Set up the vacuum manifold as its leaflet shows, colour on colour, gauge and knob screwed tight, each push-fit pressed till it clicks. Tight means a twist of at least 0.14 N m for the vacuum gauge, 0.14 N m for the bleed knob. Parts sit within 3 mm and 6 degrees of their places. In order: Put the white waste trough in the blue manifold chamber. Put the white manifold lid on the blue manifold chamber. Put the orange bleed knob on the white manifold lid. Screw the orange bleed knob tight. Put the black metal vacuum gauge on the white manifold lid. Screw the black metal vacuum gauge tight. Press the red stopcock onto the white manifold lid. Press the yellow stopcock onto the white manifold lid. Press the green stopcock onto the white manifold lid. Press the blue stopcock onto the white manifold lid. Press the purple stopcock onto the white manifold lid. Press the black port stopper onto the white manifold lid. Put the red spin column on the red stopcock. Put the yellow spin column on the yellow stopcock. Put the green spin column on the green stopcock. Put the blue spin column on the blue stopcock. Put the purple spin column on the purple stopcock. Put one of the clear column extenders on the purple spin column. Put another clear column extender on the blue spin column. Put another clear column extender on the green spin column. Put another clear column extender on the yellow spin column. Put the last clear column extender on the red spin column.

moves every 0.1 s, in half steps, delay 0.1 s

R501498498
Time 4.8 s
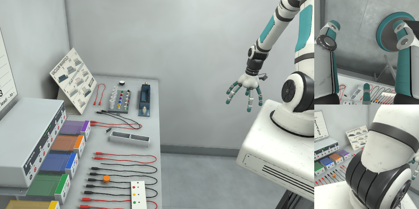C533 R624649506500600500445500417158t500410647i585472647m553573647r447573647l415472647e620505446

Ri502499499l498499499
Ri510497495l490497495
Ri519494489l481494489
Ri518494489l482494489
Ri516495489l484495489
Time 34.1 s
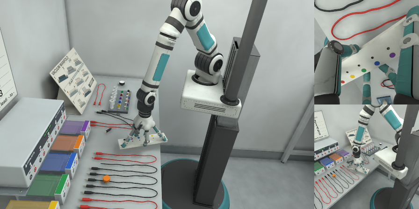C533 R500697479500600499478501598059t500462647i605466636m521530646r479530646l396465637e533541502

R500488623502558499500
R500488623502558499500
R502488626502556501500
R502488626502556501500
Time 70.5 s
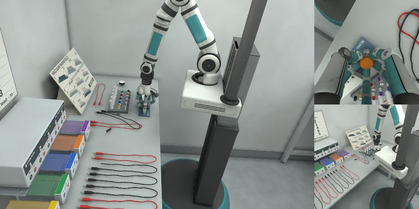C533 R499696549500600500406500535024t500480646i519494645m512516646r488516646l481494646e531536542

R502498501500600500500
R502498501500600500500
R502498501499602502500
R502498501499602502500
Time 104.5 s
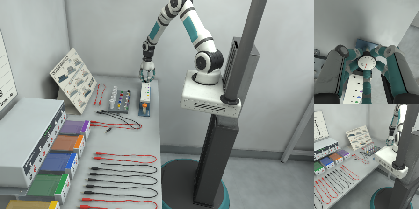C533 R498694633500600500580500440039t500473647i526491647m517522647r484522647l474492647e537551584

R501500498502456501500t500500499i501500499m500501499r500501499l500500499
R502500499500416500500t500499499m501501499r499501499l499500499
R502498499500398500500t500497500i503498500m503502500r498503500l497499500
R501498498500396500500t500497500i503498500m502502500r498502500
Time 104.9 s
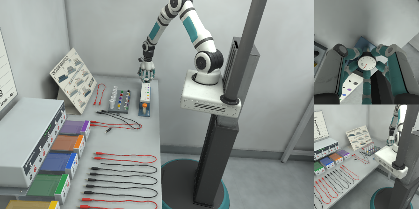C533 R498695633500600500599500488042t500471646i528491646m518524646r484524646l473492646e537551584

R501498498500396500500t500497500i502499500m501501500r499501500l497499500
R502498499500396500500r499500500l498499500
R502498499499396502500i499500500
R502498499499396502500
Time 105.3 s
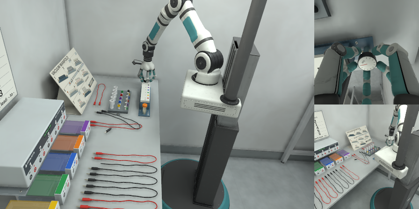C533 R498695632500600500578500563046t500468646i530490646m519525646r482525646l470491646e537551584

R502498501500396500500
R500498500500396500500
R501498498500396500500i500500501m500501500
R502498499500396500500
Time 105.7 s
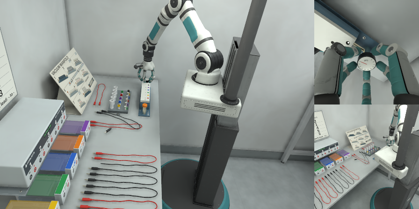C533 R498695633500600500510500599046t500468646i529490646m519525646r482525646l470491646e537551584

R502498499500396500500
R501498498500402500500r499501501
R501498498500440500500
R501498498500480500500
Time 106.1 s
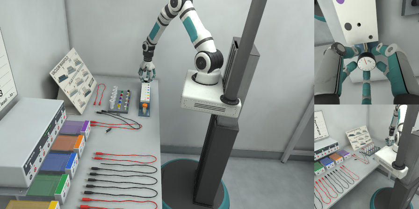C533 R498695632500600500450500586047t500468646i530490647m519526646r482525646l470491646e537551584

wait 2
R502498499t500503501i496502500m498498501r502497500l502501501
Rt500504501i495502500m498497501r503496500l504501501
Rt500505500i494502500m497496500r503496500l504501500
R502498499500506500500t500506500m496495500r502498500l506502500
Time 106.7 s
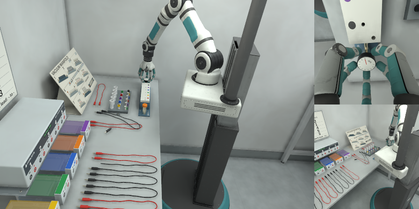C533 R498695632500600500447500585042t500471647i526491647m517524647r483524647l472491647e537551584

R502498499500542500500t500504498i495502498m497496498r503496498l505501498
R501500498500582500500t500507497i490504495m494491495r507490495l510503495
R501500498500600500500t500510494i484506491m490486491r510485491l515505491
R502498499500602500500t500511494i483506490m489485491r511484491l517505491
